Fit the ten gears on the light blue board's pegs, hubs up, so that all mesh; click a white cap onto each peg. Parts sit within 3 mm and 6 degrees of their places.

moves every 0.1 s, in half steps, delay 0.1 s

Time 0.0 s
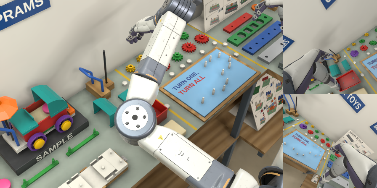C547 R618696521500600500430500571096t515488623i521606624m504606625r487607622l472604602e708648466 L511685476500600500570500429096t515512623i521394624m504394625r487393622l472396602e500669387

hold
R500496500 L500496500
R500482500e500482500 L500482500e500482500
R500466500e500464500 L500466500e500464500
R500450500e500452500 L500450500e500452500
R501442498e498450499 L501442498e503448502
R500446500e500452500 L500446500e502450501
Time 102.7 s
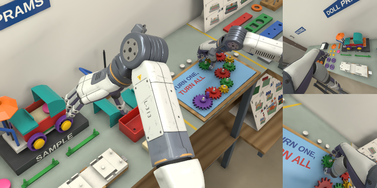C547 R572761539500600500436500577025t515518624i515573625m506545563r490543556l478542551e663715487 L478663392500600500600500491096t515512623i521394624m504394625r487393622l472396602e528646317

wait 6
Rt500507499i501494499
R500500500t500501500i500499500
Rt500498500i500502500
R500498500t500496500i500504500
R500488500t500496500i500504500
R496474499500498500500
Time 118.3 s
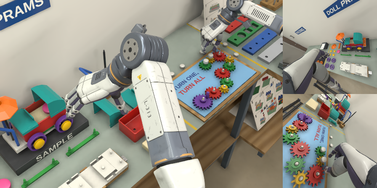C547 R576753553498600502411500455019t515523624i515570625m506544569r490540562l478540555e650701505 L478663392500600500600500491096t515512623i521394624m504394625r487393622l472396602e528646317

R485508544515468510500m500499503r500500502l500500503
R486512540515468510500m500500502r500500502
R492518527514474508500r500500502
R497520513511482506500r500500502
R500518503505490504500
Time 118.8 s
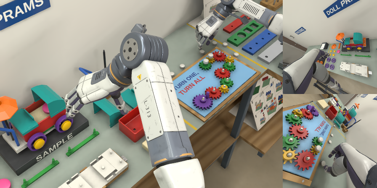C547 R572755563489599512424500435018t515523624i515570625m506543574r490540565l478539559e639698510 L478663392500600500600500491096t515512623i521394624m504394625r487393622l472396602e528646317

R500512500
hold
hold
hold
R502516501503500500500
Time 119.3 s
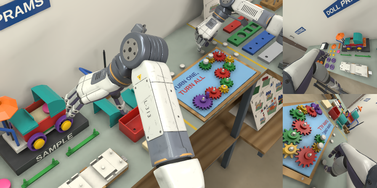C547 R572757563486598514427500431018t515523624i515570625m506543574r490540566l478539559e638699510 L478663392500600500600500491096t515512623i521394624m504394625r487393622l472396602e528646317

R500530503t500505500i500496500
R499534502
R499526502t500505500i500496500
R500518500t500505500i500496500
Rt500504500i500496500
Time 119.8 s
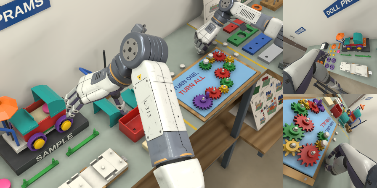C547 R572764564487598515427501431011t515529624i516566625m506543574r490540566l478539559e636701509 L478663392500600500600500491096t515512623i521394624m504394625r487393622l472396602e528646317

Rt500504500i500496500
Rt500502499i500498499
R500504500t501506498i501494498m500500499r500500498l501500499
R500502500t501511497i501490497m500500497r500500497l501501497
R500492500t501511497i501490497r500500497
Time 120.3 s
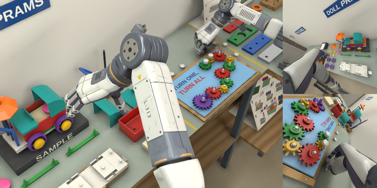C547 R572764564487598515427501431008t515531624i516564625m507543573r490540565l479539559e636701509 L478663392500600500600500491096t515512623i521394624m504394625r487393622l472396602e528646317

R501480498t501511497m500500497r500500497l501500497
R503458500500508500500i502490498m500500497r500500497l500500498
R505444497500518500500m500500497r500500497l500500498e545484498
R513434490500528500500m500500497r500500497l500501498
R522434485500536500500
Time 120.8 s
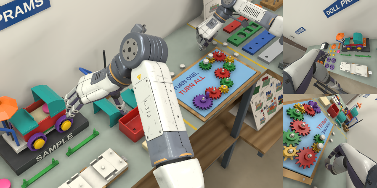C547 R573756563488598516422501437007t515532624i516563625m507544568r490540560l479540555e640700509 L478663392500600500600500491096t515512623i521394624m504394625r487393622l472396602e528646317

R539444477500538500500i501490497m500500497r500501497l500501498
R551458469499540502500
R560480463499538502500m500500497l500501498
R560498463500538500500
R542512472500532500500m500501498r500501499
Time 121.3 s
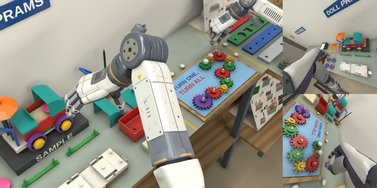C547 R584745556493598519406500465007t515532624i516563625m507544564r490541557l478541552e660702500 L478663392500600500600500491096t515512623i521394624m504394625r487393622l472396602e528646317

R522516485500524500500
R507516495
R501512498498504499500t502511497r499502499
R499506502
hold
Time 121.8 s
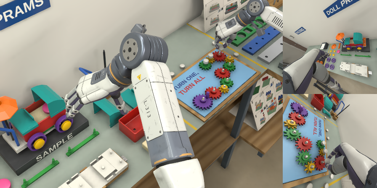C547 R589748553496598520402500479007t515532624i516563625m507545563r490543556l478542551e667706492 L478663392500600500600500491096t515512623i521394624m504394625r487393622l472396602e528646317

R500502500
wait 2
R500500500
hold
R500500500
R498504499
R498512499
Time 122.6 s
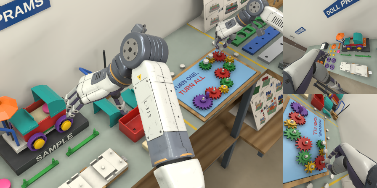C547 R589748553496598519402501479007t515532624i516563625m507545563r490543556l478542551e667706492 L478663392500600500600500491096t515512623i521394624m504394625r487393622l472396602e528646317

R498522499
R500526500
R500524500
R500518500
R500512500
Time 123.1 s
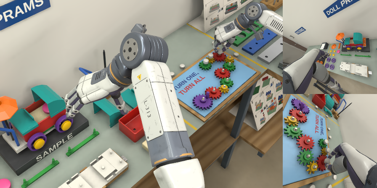C547 R588753553496598519402501479007t515532624i516563625m507545563r490543556l478542551e666707491 L478663392500600500600500491096t515512623i521394624m504394625r487393622l472396602e528646317

R500510500
hold
hold
Rt502509498i501492498
Rt502508498i501494498
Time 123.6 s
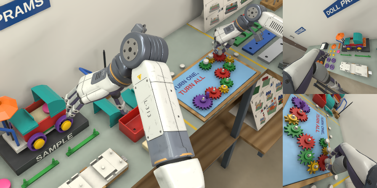C547 R588755553496598519402501479007t515531624i516563625m507545563r490543556l478542551e666708491 L478663392500600500600500491096t515512623i521394624m504394625r487393622l472396602e528646317

Rt501506498i500495498
R500500500t500502499i500498499
R500498500t500499500i500501500
Rt500497500i500503500
R500496500t500496500i500505500e503494502
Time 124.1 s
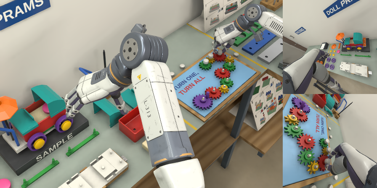C547 R588755553496598519402501479010t515529624i515564625m507545563r490543556l478542551e666708491 L478663392500600500600500491096t515512623i521394624m504394625r487393622l472396602e528646317

R500488500t500494500i500506500m500499505r500498504l500499502e505490504
R499478504500502500500t500496500i500504501m500498507r500499503l501498505
R499478527497508500500m500498507r500498507l500499504
R497484552494516501500m499500506r500499504
R498492567489526501500r500500503l500500502
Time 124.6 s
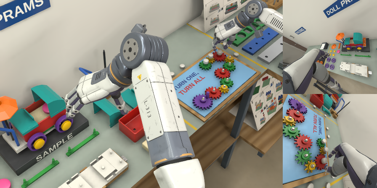C547 R588751556497598518402500482017t515524624i515570626m507542570r490541561l478540555e666706493 L478663392500600500600500491096t515512623i521394624m504394625r487393622l472396602e528646317

R498498570487532500500r500500502
R498500570487534500500m500501502r500500502l501500502
R499502568487536500500r500500502
R497514564486536502500r500500502l500500502
R498524557487534500500
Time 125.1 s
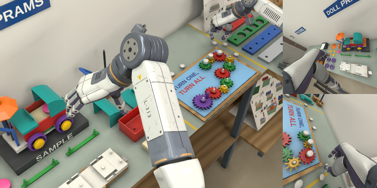C547 R588751573500600507401499510018t515524624i515570626m506544574r490541565l478540558e657703501 L478663392500600500600500491096t515512623i521394624m504394625r487393622l472396602e528646317

R499530537490528500500r500499501l500499501
R501526518493522499500
R500520503497512500500
R500512500l501500500
hold
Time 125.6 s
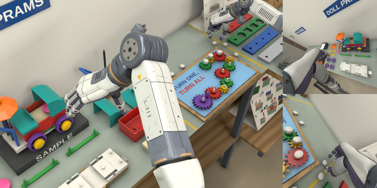C547 R588757579500600500404500528018t515524624i515570626m506544574r490540566l478539559e650703504 L478663392500600500600500491096t515512623i521394624m504394625r487393622l472396602e528646317

R500502500500500500500
hold
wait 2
R502516501
R500530503499500502500t501505500i500494499
R500534503
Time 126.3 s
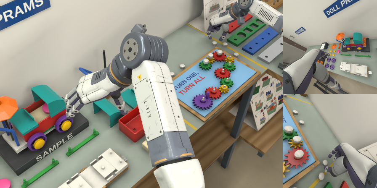C547 R588758579500600500404500529018t515524624i515570626m506544574r490540566l479539559e650703504 L478663392500600500600500491096t515512623i521394624m504394625r487393622l472396602e528646317

R499526502i499495500e494504501
R500516500t500504500i500496500
R500508500i500496500
R500502500t500504500i501495500
Rt500502499i500496499
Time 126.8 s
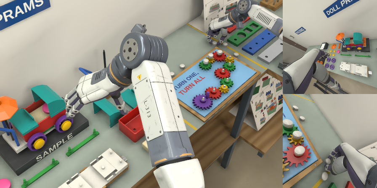C547 R588764580500600500404500529009t515530624i515564625m506544574r490540566l479539559e648705504 L478663392500600500600500491096t515512623i521394624m504394625r487393622l472396602e528646317

Rt501507498i501493498m500500497r500500498l500500498
R500500500t501511496i502489496r500500497
R500492500t501511497i502490497m500500497r500500497l501500497
R500478500500502500500t501511497i502489497m500500497r500500497
R500458497500506500500m500500497r500500497l501501498
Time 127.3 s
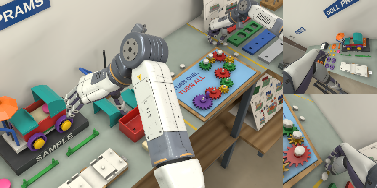C547 R588764580500600500404500529007t515530624i516562625m506544571r490540563l479539557e648705504 L478663392500600500600500491096t515512623i521394624m504394625r487393622l472396602e528646317

R503444492500514500500i501489497m500500497r500500497l501501498
R510434475500520500500
R516432457500526500500m500500497r500501497l500500498
R524444435500528500500
R527462422500528500500m500500497r500501497l500500498
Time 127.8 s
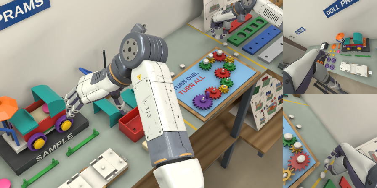C547 R589750575500600500409500541007t515530624i516562625m506544567r490540560l479540554e658702501 L478663392500600500600500491096t515512623i521394624m504394625r487393622l472396602e528646317

R529480416500528500500
R530490414500528500500m500500497r500501498l500501499e555528428
R529500416497528500500e538544423
R524508425497528500500
R516514448500524500500m500501500r499502499l500501499
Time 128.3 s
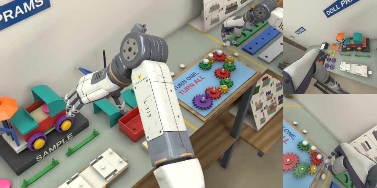C547 R597745555500600501421499561007t515530624i516562625m506544563r490542556l478541552e674708484 L478663392500600500600500491096t515512623i521394624m504394625r487393622l472396602e528646317

R508516473500516500500
R503514490
R500512497497504500500
hold
hold
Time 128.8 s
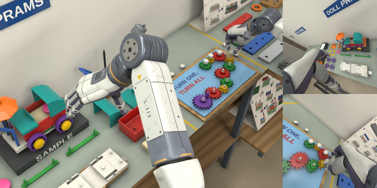C547 R599748548499600500430499571008t515530624i516562625m506545563r490543556l478542551e676713476 L478663392500600500600500491096t515512623i521394624m504394625r487393622l472396602e528646317

hold
R500504503
R500508503
R499518502
R500526500
R500528500
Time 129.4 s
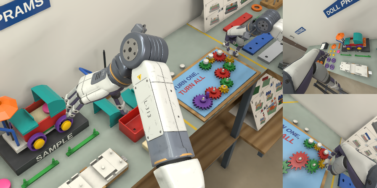C547 R599750548499600500430500571008t515530624i516562625m506545563r490543556l478542551e676713476 L478663392500600500600500491096t515512623i521394624m504394625r487393622l472396602e528646317

R500522500
R500516500
R500512500
hold
hold
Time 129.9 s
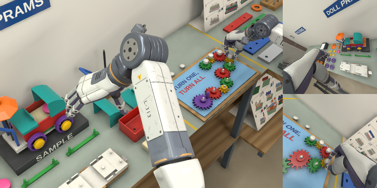C547 R599755548499600500430500571008t515530624i516562625m506545563r490543556l478542551e675715474 L478663392500600500600500491096t515512623i521394624m504394625r487393622l472396602e528646317

hold
R500500500t501506499i501495499
Rt500501500i500500501
Rt500498500i500502500
R500498500t500496500i500504499
R502492504t500493500i500507499m500500502r500499502l500499501
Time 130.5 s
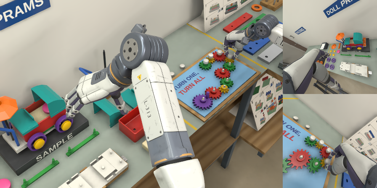C547 R599755548499600500430500571011t515529624i516564626m506545563r490543556l478542551e675715474 L478663392500600500600500491096t515512623i521394624m504394625r487393622l472396602e528646317

R505484509m500499506r501496504l501497503
R523486526t500498500m500498508r500499505l500499504
R538494543501498498500m500499507r500499503l501499503
R547504553m500500505r500501505l501499505
R544512551
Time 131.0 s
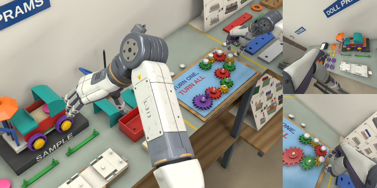C547 R604753554500600500429500571018t515524624i516571625m506543572r490541561l478540555e676713476 L478663392500600500600500491096t515512623i521394624m504394625r487393622l472396602e528646317

R529520534m500500502l500500504
R515524517r500500502
R502518504
R500512500r500499501
Rr500499501
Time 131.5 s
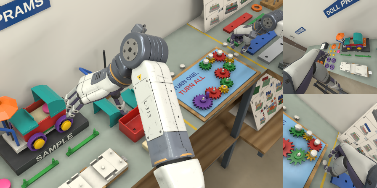C547 R609757560500600500429500571018t515524624i516571625m506543574r490541565l478539560e675712478 L478663392500600500600500491096t515512623i521394624m504394625r487393622l472396602e528646317

hold
hold
R500516500
R500530500t500504500i500496500
R500534500
R500526500t499504500i499495500
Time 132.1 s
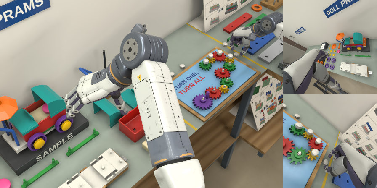C547 R609760560500600500429500571017t515525624i516570625m506543574r490540566l478539560e675713477 L478663392500600500600500491096t515512623i521394624m504394625r487393622l472396602e528646317

R500516500t499504500i499495500
R500508500i500495500
R500504500t500504500i500495500
Rt500501500i500498500
Rt501505499i501494498m500500499r500500499l501500499
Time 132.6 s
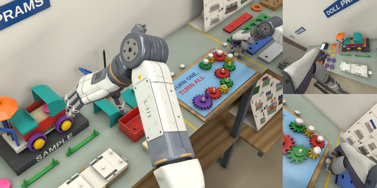C547 R609764560500600501429500571009t515530625i515564626m507543574r490540566l478539560e674714477 L478663392500600500600500491096t515512623i521394624m504394625r487393622l472396602e528646317

R500500500t502509497i502490496m500500497r500500497l501500497
R500492500t502511496i502489496
R500478500t501511497m500500497r500500497l501500497
R500458497m500500497r500500497
R496442492m500500497r500500497l500500498
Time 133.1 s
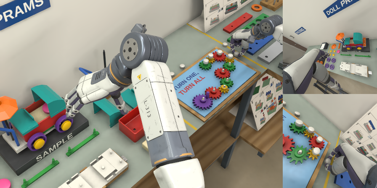C547 R609761560500600500429500571007t515530624i516562625m507544571r490540562l479539556e674714477 L478663392500600500600500491096t515512623i521394624m504394625r487393622l472396602e528646317

R486430476t501511497m500500497r500500497l500500498
R477426458
R466442437m500500497r500501497l500501498
R459464424
R457486419m500500497l500501498
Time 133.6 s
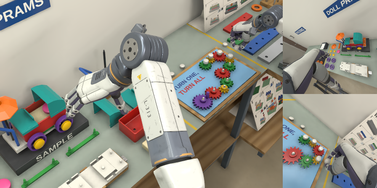C547 R604746550500600501429500571007t515530624i516562625m507544566r491540558l479540553e678710476 L478663392500600500600500491096t515512623i521394624m504394625r487393622l472396602e528646317

R462502429r499501498
R475512452
R487518474m500501499r500501499l500501499
R495514491
R498510499m500501499r500502499
